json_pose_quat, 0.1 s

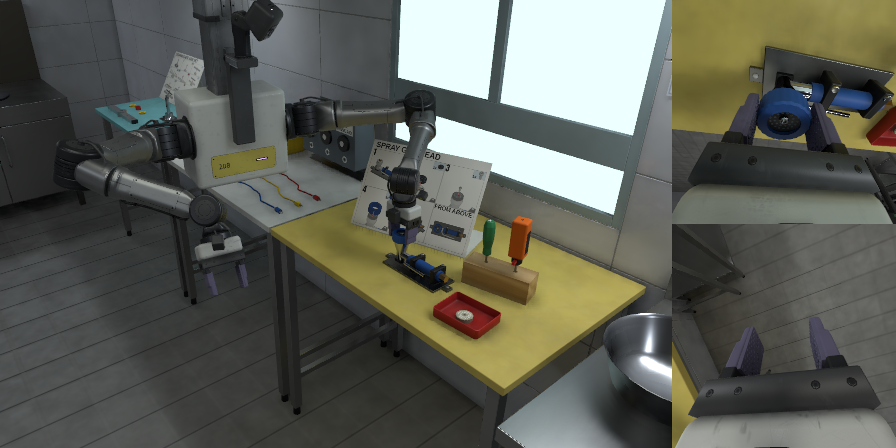R 631 -246 199, 54 -1 -84, -2 -100 0, 58. L 474 336 98, 0 0 -100, 99 16 0, 57. Base. Camera 1653 -526 884, -78 42 -46, 48 88 -1
{"right": {"position": [0.631, -0.246, 0.199], "rotation": [0.002, 0.960, -0.010, 0.281], "gripper": 0.058}, "left": {"position": [0.474, 0.336, 0.098], "rotation": [0.002, -0.649, -0.761, -0.001], "gripper": 0.057}, "base": [0.000, 0.000, 0.000]}

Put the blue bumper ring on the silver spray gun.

{"right": {"position": [0.631, -0.247, 0.199]}, "left": {"position": [0.475, 0.335, 0.096], "rotation": [0.002, -0.779, -0.626, -0.002], "gripper": 0.046}}
